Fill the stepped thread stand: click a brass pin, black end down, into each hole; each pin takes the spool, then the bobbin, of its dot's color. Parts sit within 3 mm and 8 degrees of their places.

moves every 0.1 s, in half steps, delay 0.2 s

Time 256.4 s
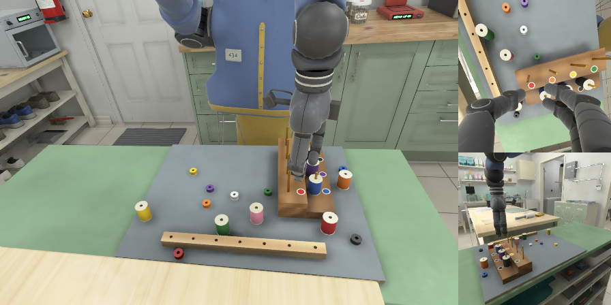C537 R527591351501600504552497585033t500472677i515527678m485526678e446468418

R424500473500536500500
R424510473500536500500
R426518473498536502500
R424526473498538502500e450528496
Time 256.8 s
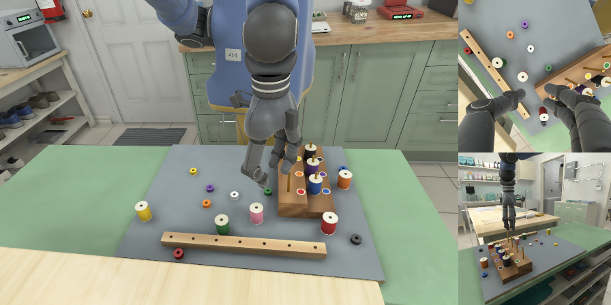C537 R510591345503600503574496567033t500472677i515527678m485527678e432472418

R425528475500538500500e452530495
R429528476500538500500
R439530478498536502500
R458530484498530502500
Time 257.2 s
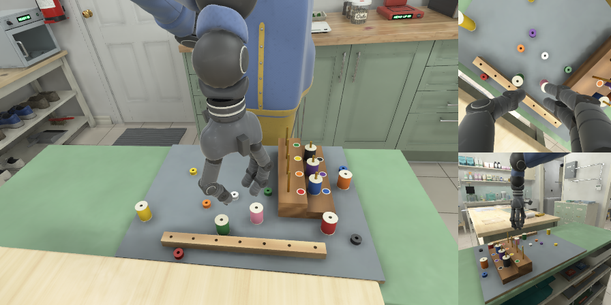C537 R493597339504600502590496542033t500472677i515527678m485527678e420478418

R475528491500524502500
R488524498500514502500
R498518500
R504510503
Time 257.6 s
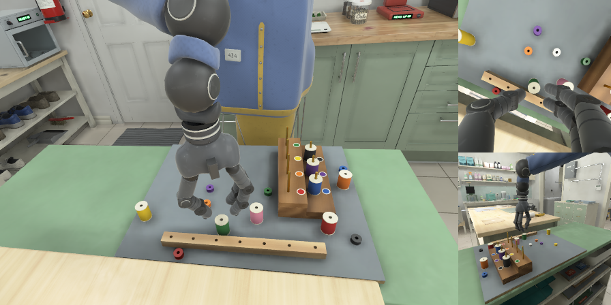C537 R486604337503600501597497525033t500472677i515527678m485527678e414484416

R504504503
R502500500
hold
hold
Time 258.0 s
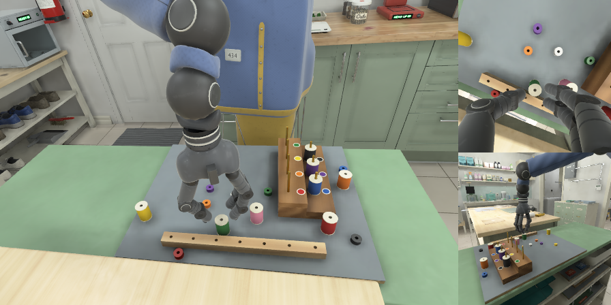C537 R486606337503600501597497525033t500472677i515527678m485527678e414485416

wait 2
R504512503
R504526503498498500500
R502530500e498518491
R502524502e500514492
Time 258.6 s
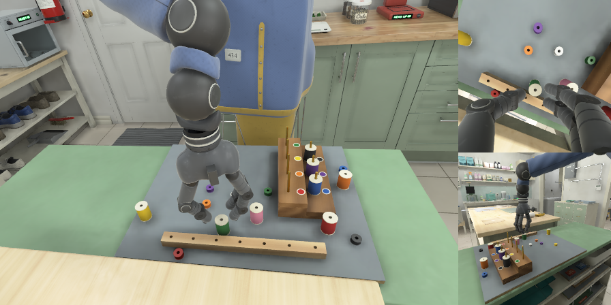C537 R486608337503600501597497526033t500472677i515527678m485527678e414487415

R504518503
R504510501
R502504500
hold
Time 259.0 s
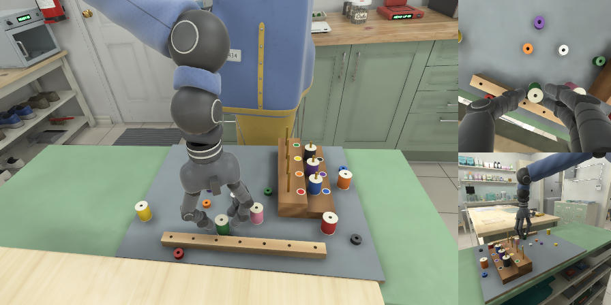C537 R486614337503600500596497526033t500472677i515527678m485527678e414489414

hold
hold
Rt500505500i500494500m500494500
hold
Rt500505500i500494500m500494500
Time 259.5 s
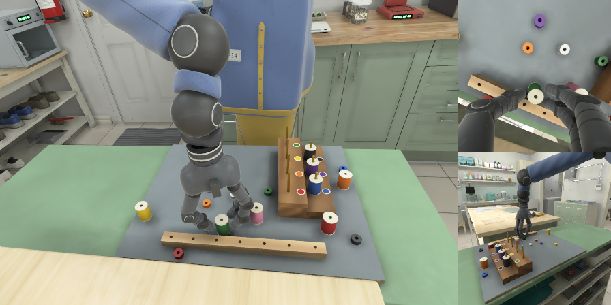C537 R486614337503600500596497526033t500472677i515527678m485527678e413489414

Rt500505500i500494499m500494499
Rt500505500i500494500m500494500
Rt500499500i500499500m500494500
Rt500503499i500497499m500498499
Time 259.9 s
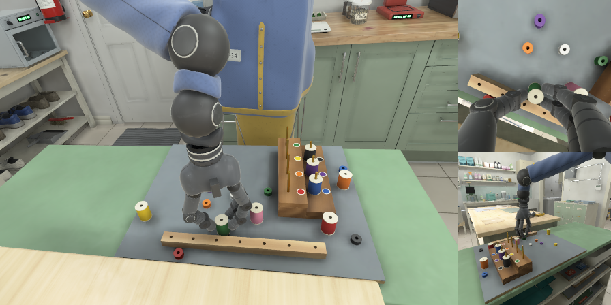C537 R486614337503600500596497526021t500477677i515521678m485520678e413489414

Rt500510496i500492497m500494497
Rt500518493i500488495m500491495
Rt500514495i500491497m500492497
R504494503i500491497m500491497
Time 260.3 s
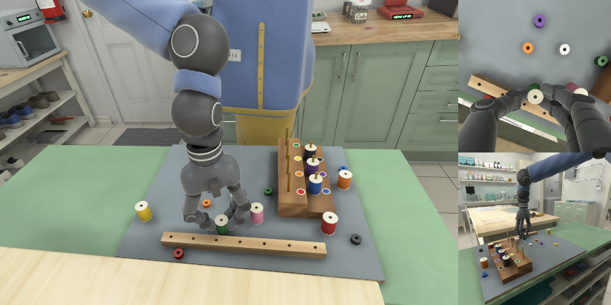C537 R486614337503600500596497526018t500478676i515519678m485518678e413489414

R504490503m500490497
R502480500i500490497
R502468500t500513495
R507460507500502500500i500490496
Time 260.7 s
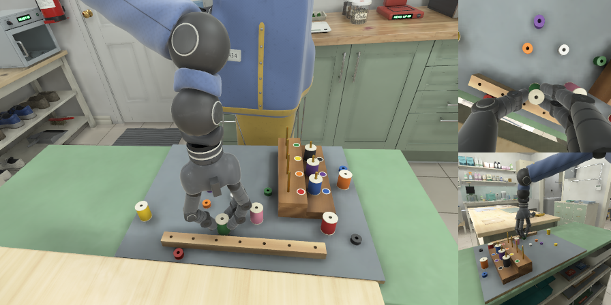C537 R486613337503600500596497526017t500480676i515519678m485518678e413488414

R515460519500506500500i500489496m500489496
R529458536500510500500t500514495e504478513
R545458558502514500500e505476513
R558458575502514500500i500489496e504478513
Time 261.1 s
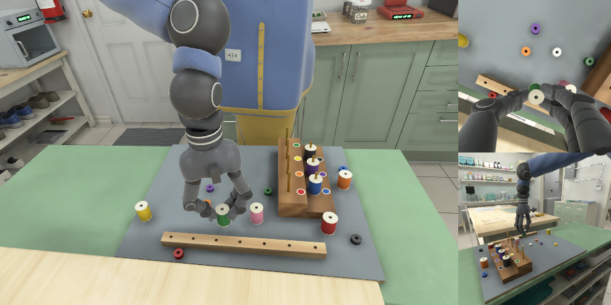C537 R488605339504600500597497523017t500479676i515519678m485518678e413483417

R564458580500516500500t500515494i500488496m500488496e504480513
R565458582500516500500t500517493i500487495m500487495e508480510
R565460582502514500500e513480509
R565460582502514500500e515482507
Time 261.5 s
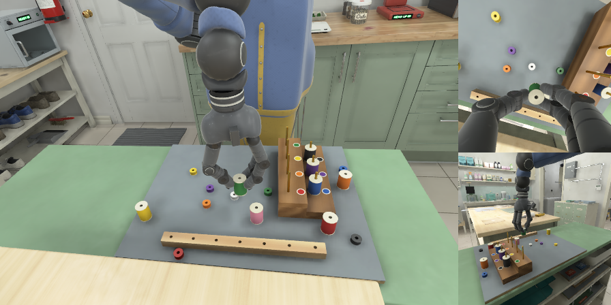C537 R500596355503600499599497512016t500480676i515519678m485518678e414477421

R565460584502516500500e517482507
R565460582502516498500e519482506
R565460582502514498500e522482504
R564462580502514500500e526484503
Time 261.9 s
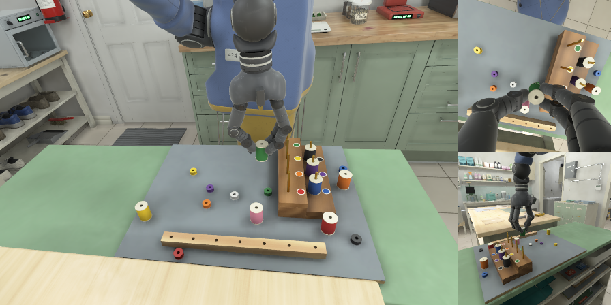C537 R514587373503600499600497500016t500480676i515519678m485518678e418472423

R561466573502516500500e526486501
R549472559502514498500e520488502
R533478541502510498500
R518490524502508500500
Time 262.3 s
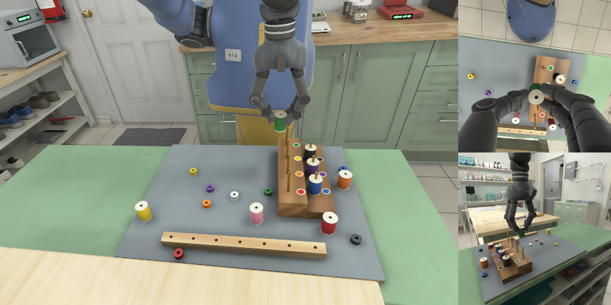C537 R528579390503600498599497488016t500480676i515519678m485518678e424467425

R509506508
R506514501
R504510501
hold
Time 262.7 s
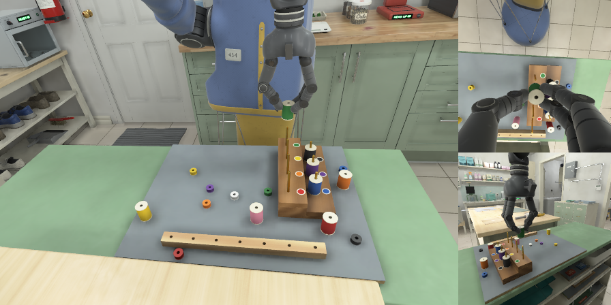C537 R531579394503600499599497484016t500480676i515519678m485518678e426467424

hold
hold
hold
hold
hold
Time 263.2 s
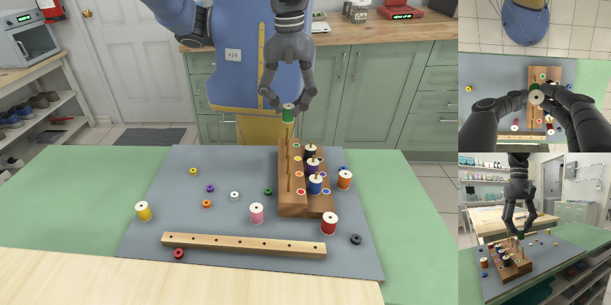C537 R531580394503600499599497484016t500480676i515519678m485518678e426468424

R502506509498500498500
R503514517495500497500
R503520517494500499500
R504520511496500499500
R503520507
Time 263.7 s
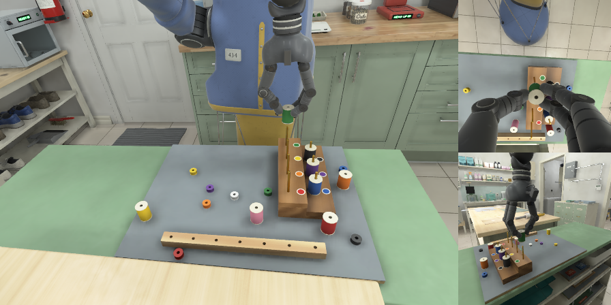C537 R531582396504600496599495484016t500480676i515519678m485518678e424469423

R502516502
R502512500
R504508501
R504504503
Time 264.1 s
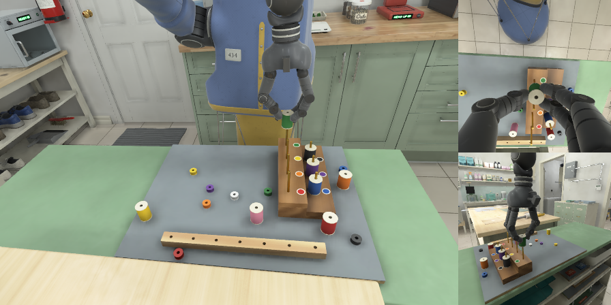C537 R531586397505600496599495484016t500480676i515519678m485518678e424472421

hold
hold
R502498500
R502500500
R502510500
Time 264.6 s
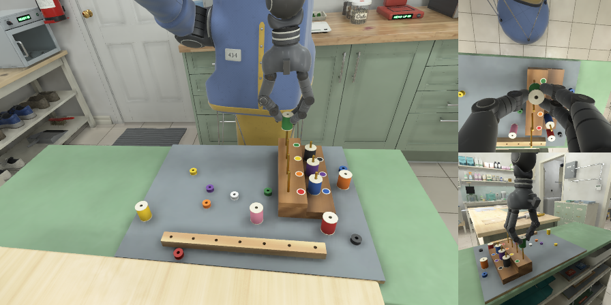C537 R531587397505600496599495484016t500480676i515519678m485518678e424472421

R502524500
R504540503e505518485
R504548503
R502544500
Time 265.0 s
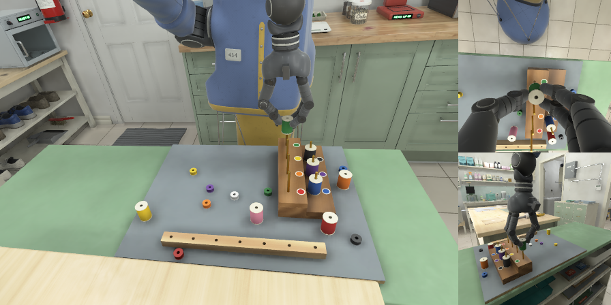C537 R531593397505600496599495484016t500480676i515519678m485518678e425475418

R502534500
R502524500
R502512500
R502504500
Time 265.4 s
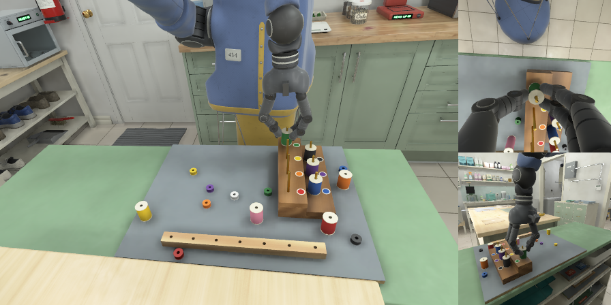C537 R531601397505600496599495484016t500480676i515519678m485518678e425479415

hold
hold
R502496500t500512496i500490497m500490497
R502494500t500504499i500497499m500496499
Rt500499500i500501500m500501500
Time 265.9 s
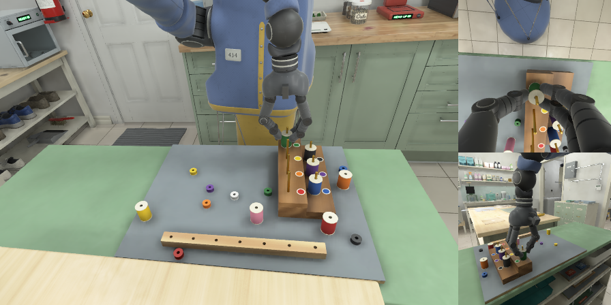C537 R531601397505600496599495484016t500480676i515519678m485518678e425480415

R502494502t500498500i500502500m500502500
R502488502t500497500i500503500m500503500
R504478501t500496500i500504500m500504500
R504462501t500494500i500507500m500507500
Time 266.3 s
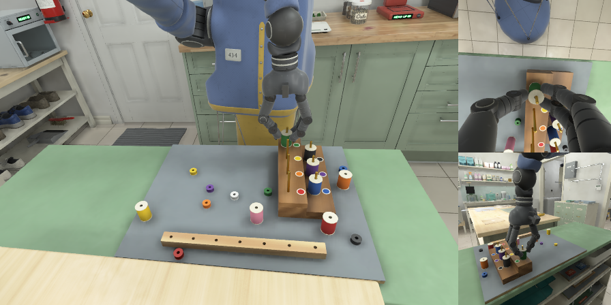C537 R531600397505600496599495484021t500477677i515521678m485521678e425479415

R500450500t500496500i500505500e493472523
R489456496m500504500
R474468489
R450482474
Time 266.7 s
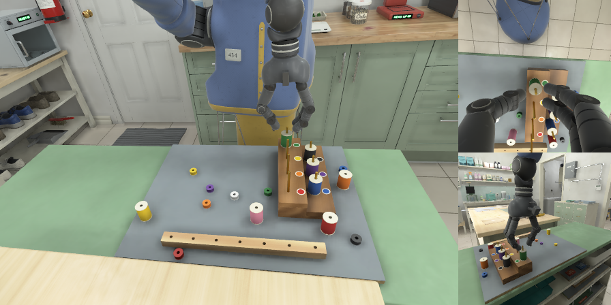C537 R530591396505600496599495484032t500472677i515527678m485527678e423474420

R430494464502500502500
R418502459e438508522
R417504457e436510524
R417506457e436514522
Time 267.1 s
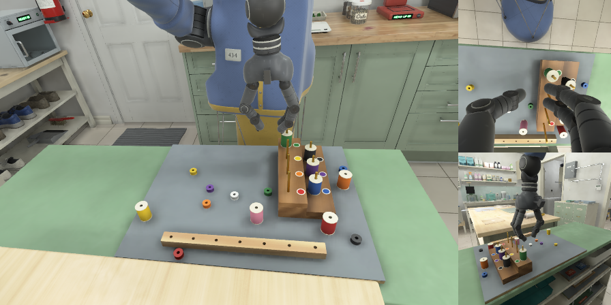C537 R515590389504600496599495484033t500472677i515527678m485527678e411474424

R415510456e441516521
R413510456502500502500e445516522
R414510458e449516522
R415512456e451518521
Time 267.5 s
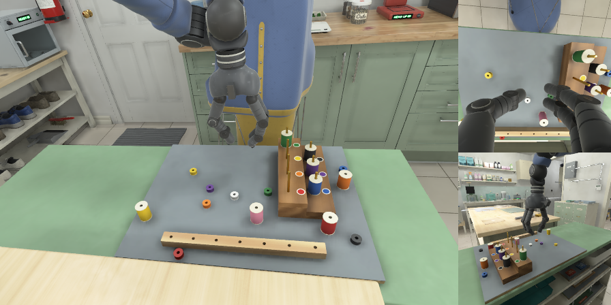C537 R495592379504600497599495484033t500472677i515527678m485527678e398478430

R415512456e455518520
R415512456500500502500e458518518
R415512456e462518517
R415512456e464516517
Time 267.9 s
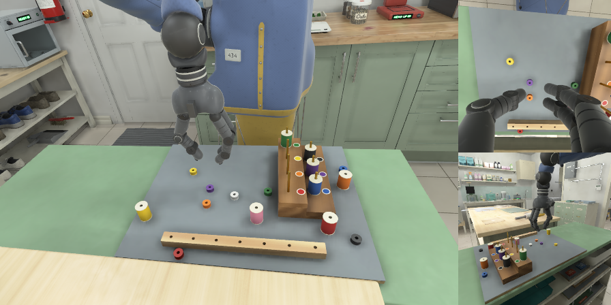C537 R475595369504600498599496484033t500472677i515527678m485527678e387481435

R413512456502500502500e469518512
R415512456e471518511
R417514457e476516509
R422512462e478516508
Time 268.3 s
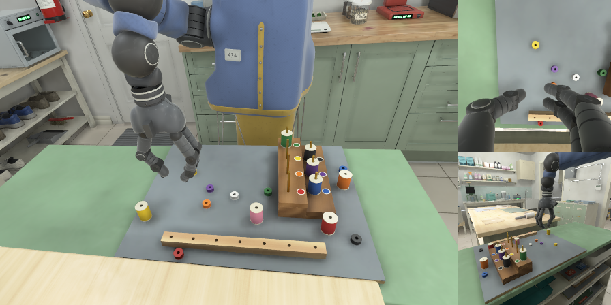C537 R455599359504600499599496484033t500472677i515527678m485527678e380485438

R431512466500502502500e483516505
R452514474
R471514484
R487514493
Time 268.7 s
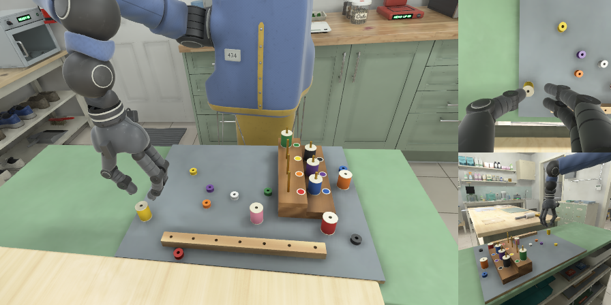C537 R440602352504600500599496484033t500472677i515527678m485527678e376488439

R498514500
R504510503
R504504501
R502500500
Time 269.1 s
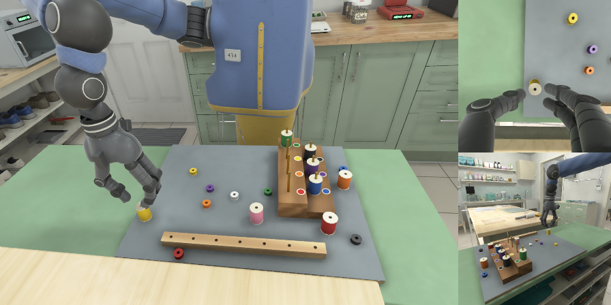C537 R438606351503600499599497484033t500472677i515527678m485527678e375490439

hold
hold
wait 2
R504510503500498500500
R504524503
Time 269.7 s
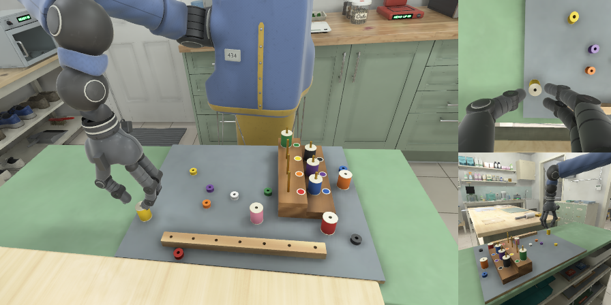C537 R438606351503600499599497483033t500472677i515527678m485527678e375490439

R502530500
R502524500
R504518503
R504512503
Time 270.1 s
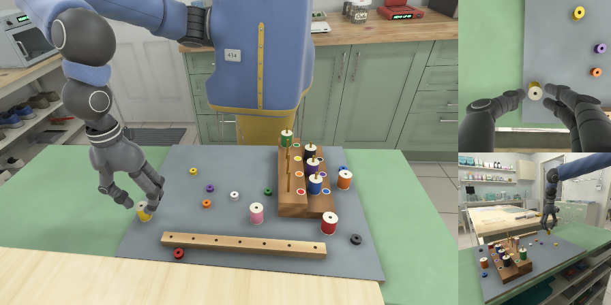C537 R438612351503600500599497484033t500472677i515527678m485527678e375494437

hold
R502498500
hold
hold
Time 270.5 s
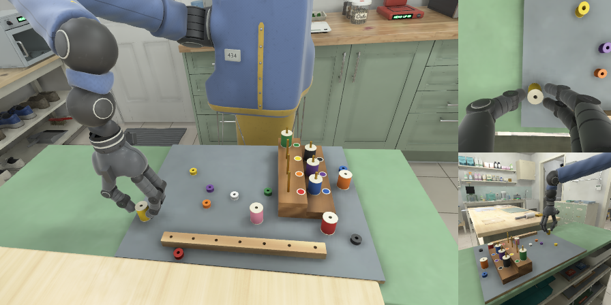C537 R438614351503600499599497484033t500472677i515527678m485527678e374495436

Rt500504500i500496500m500495500
Rt500505500i500495500m500494500
Rt500505500i500495500
Rt500505500i500495500m500494500
Rt500505500i500495500m500494500
Rt500502500i500495500m500494500
